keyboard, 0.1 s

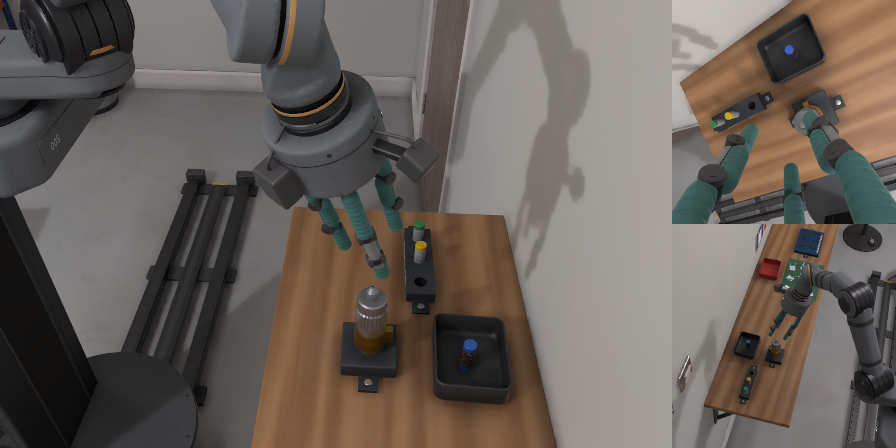R 40 445 477, 29 94 19, 21 13 -97, 54. Camera 637, 0 66 75, 100 0 0

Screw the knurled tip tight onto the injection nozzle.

> a1 r6 e1 l4
